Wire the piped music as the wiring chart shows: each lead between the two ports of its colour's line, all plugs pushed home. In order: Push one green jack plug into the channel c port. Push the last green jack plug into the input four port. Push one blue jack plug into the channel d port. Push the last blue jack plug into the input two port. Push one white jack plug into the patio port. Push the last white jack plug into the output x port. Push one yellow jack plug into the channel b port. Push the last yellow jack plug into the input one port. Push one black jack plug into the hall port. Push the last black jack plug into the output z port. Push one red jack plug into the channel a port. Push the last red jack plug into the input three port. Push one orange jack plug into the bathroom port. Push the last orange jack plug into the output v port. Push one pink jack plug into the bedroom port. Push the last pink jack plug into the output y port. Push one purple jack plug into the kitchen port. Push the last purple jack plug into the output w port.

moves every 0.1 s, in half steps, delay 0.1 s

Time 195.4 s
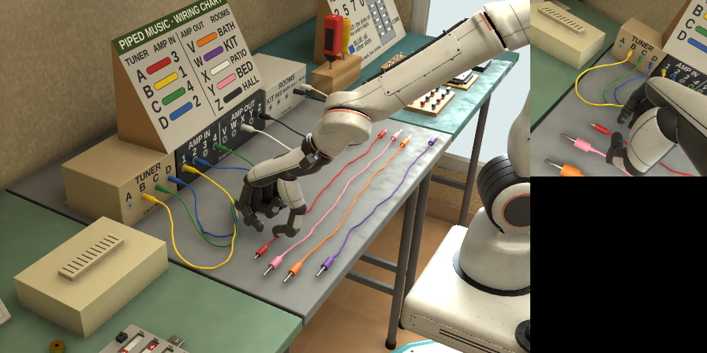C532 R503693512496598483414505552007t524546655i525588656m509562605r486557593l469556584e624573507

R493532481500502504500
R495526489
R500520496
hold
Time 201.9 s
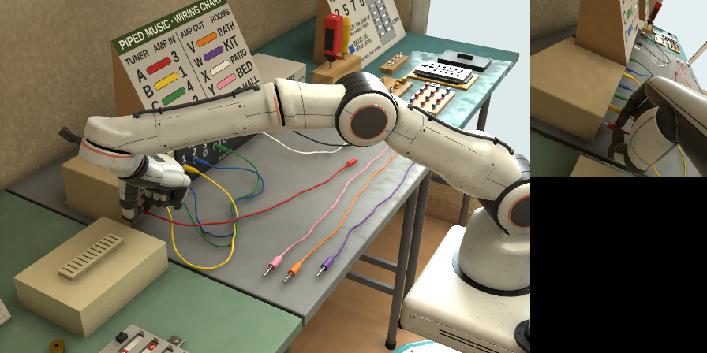C532 R441687524482598512555500584000t524554654i526579656m509564589r485561579l469559572e541615498

hold
hold
R501496502t500506497i501494497
R499496503t501509496i502491495m500500501
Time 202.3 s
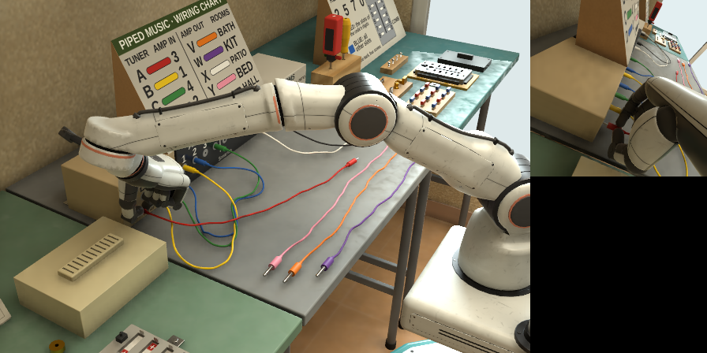C532 R441687524482598512555500584000t524554654i526579656m509564589r485561579l469559572e541615498

R498496504t501510495i502490495
R496496505
R494496506t502512494i502487493
R494496506t503514493i503485492
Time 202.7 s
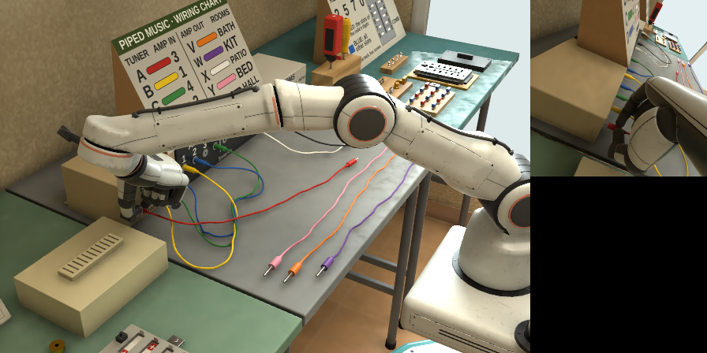C532 R440687525482598512555500584000t524554654i526579656m509564590r485561579l469559572e540616498

Rt503517491i503483490m500500499
Rt504519490i504481489
Rt503520489i500478486
Rt505521488i498477484
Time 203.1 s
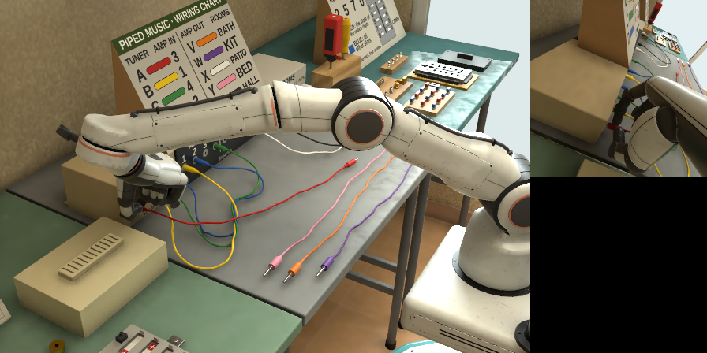C532 R439686526482597512555500583000t522555654i530580658m509564589r485561579l469559572e539617499

hold
Rt507521488
Rt505515492i503484490
Rt502505498i501495498
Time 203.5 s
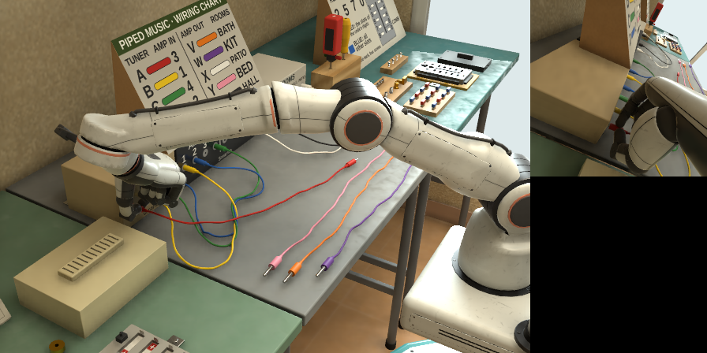C532 R439687525482598512555500584000t521555654i526579657m509564589r485561579l469559572e539617499

R506496499t500499500i500501500
R508498497t500499500i500502500
Rt500498500i500502500
R506498499t500497500i500502500
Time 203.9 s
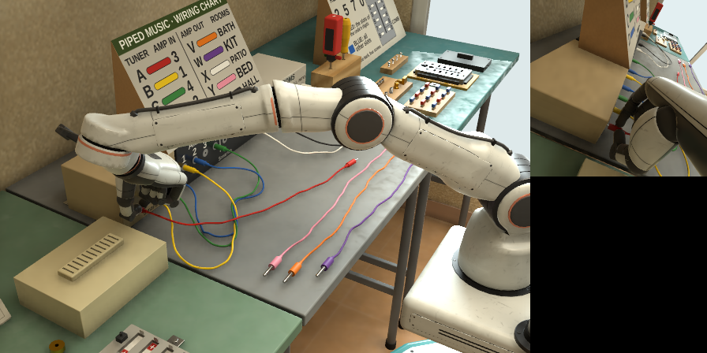C532 R439686525482598512555500584000t521554654i526581657m509564589r485561579l469559572e540616498

R508498497i500503500
R511498495t501498500m500499504r500499502l500499502
R515498493t502499500m500499508r500500505l500499505
R515496493499500498500t502499500m500499508r500498505l500498504
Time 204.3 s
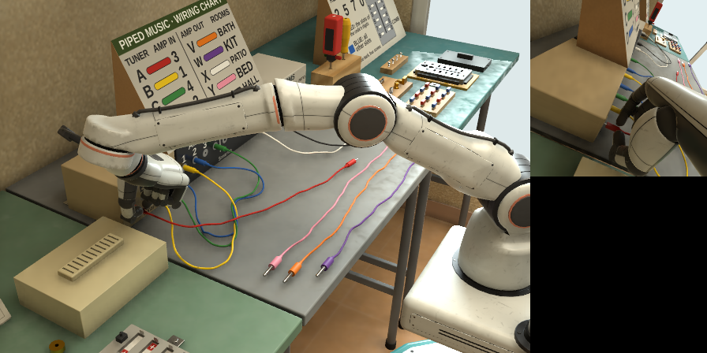C532 R441687524482598512555500584001t521551654i526584657m509564590r485561580l469559573e541615498

R514498496498498497500t502504500i500496499m499499512r500496512l502497510
R512500497497496495500t501505500i500494499
R511500495496494493500m500500506
R508500497t500503500i500495500l500500501
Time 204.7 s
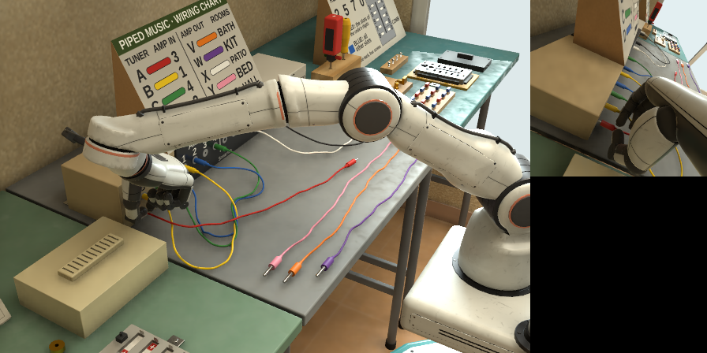C532 R443687523484598510553500585000t524554654i526580657m509562604r486557593l470555584e542612498

Rt500503500i500495500
R501498502t500503500
R499496503t500499500i500499499
R496494505t501503499i501496498m500500499r500501499l501500499
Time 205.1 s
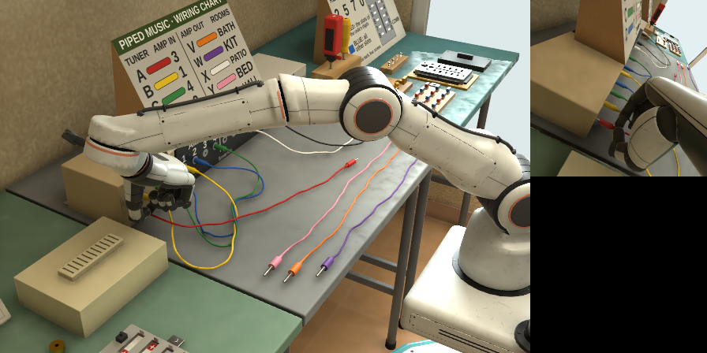C532 R444687523485598509552500585000t524557655i526576657m509562605r485557594l469555585e542613498

R494494506t501506497i501493496m500500495r500500496l501501496
R494496506t502508496i502491496
R493496507t501504498i501495498m500500495r500500496l501501496
R489496509t501502499i501497498m500500496r500500496l501501497
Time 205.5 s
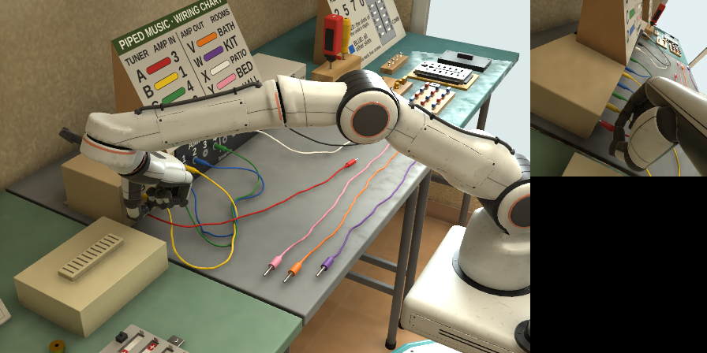C532 R443686523486599509552500585000t524558654i527575656m509562600r486557590l470556581e541615499

R487494513m500500496r500501496l500501497
R485494514i501496498
R485496517r500502499
hold
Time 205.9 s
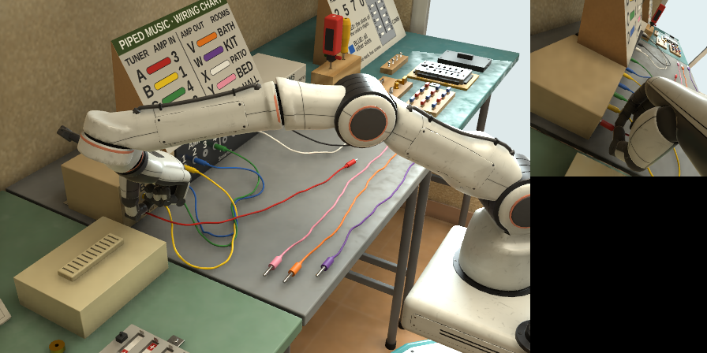C532 R441686524485599509552500585000t524558654i527576657m509562596r486557586l470557577e540617499

Rm500500501
R492500510
hold
R494500509l501500501
R497500507t500498500i500499499m499500502r500499502l501499502
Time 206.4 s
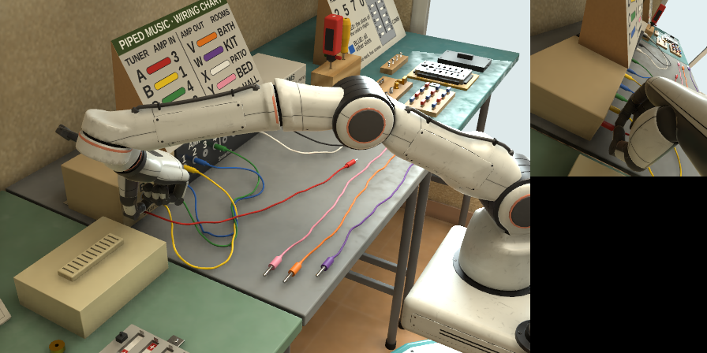C532 R441686524485598509553500585000t524558654i526576657m509562597r486559586l470557578e540617499

R500500504t500492501i499506500m499499505r500500503l500499502
R502500503t500489502i499510500m500498506r500501505l500500504
R508494502t500491501i498511501m500499505r500501504l500500504
R521476496500502500500t500495500i499506500m500501503r500500503
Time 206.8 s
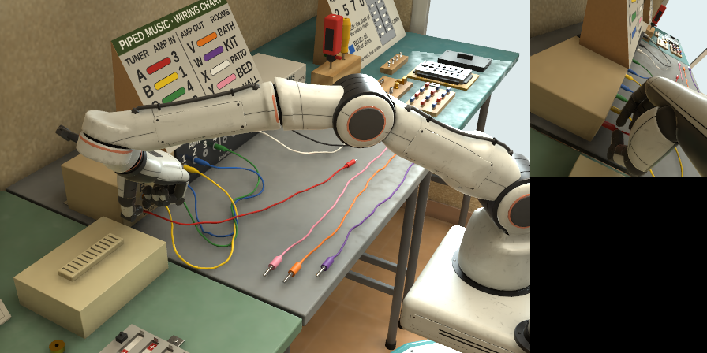C532 R441686524485598509552500585001t524549655i526584656m509560602r486559590l469557581e540616499

R538460497500508500500r500499502l500499502
R567466517500524500500m500501502
R591484544499538498500i500499500r500499501l501499501
R606498561497548499500r500499501
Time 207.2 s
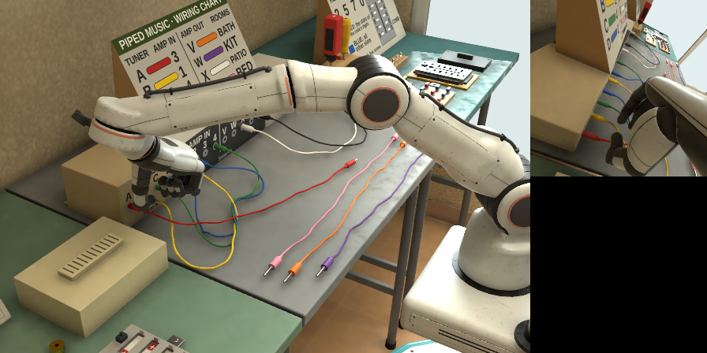C532 R454680528486598512565500576007t524546655i525588657m509561605r486558593l469555584e548605501

R612504567499554498500
R614506570501556497500
R613508568500554496500
R614508570498556497500
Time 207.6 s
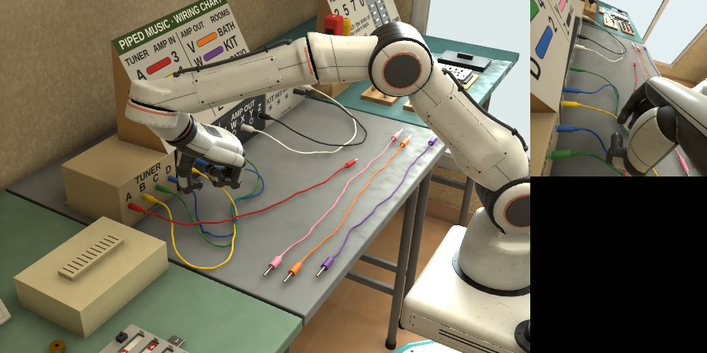C532 R478681543490598516589501545007t524546655i525587657m509561606r486557594l470555584e557595509

R615508572498556497500
R614508570500554496500
R614510570500556496500
R612510569500556496500
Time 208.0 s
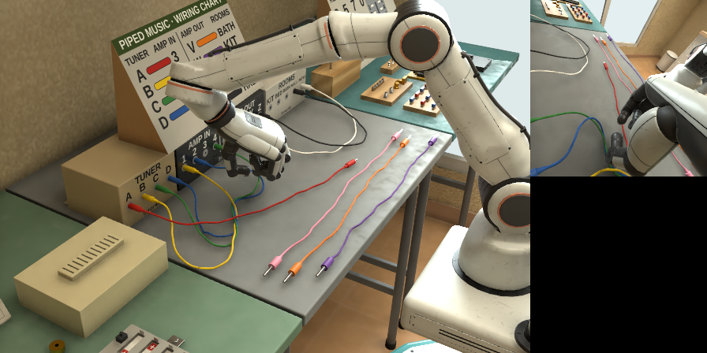C532 R499683556496598517599502511007t524546655i525587657m509561606r486557594l470555584e565589516

R613508571500556496500
R615508572499556498500
R612508569499554498500
R605508566499550498500
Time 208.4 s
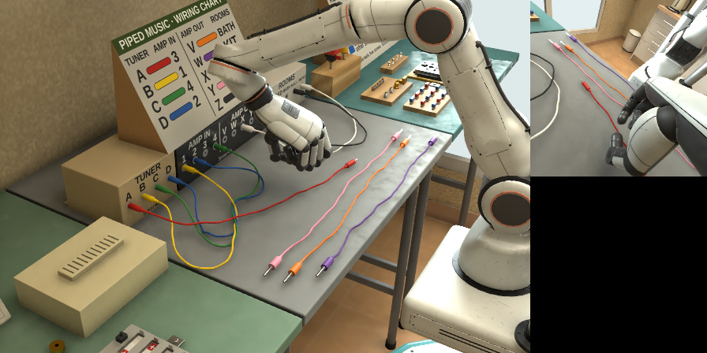C532 R523685571503599517596502471007t524546655i525587657m509561606r486557594l470555584e574585524

R594506559498546497500
R581506551501538497500
R566510541501530497500
R546516528501522497500
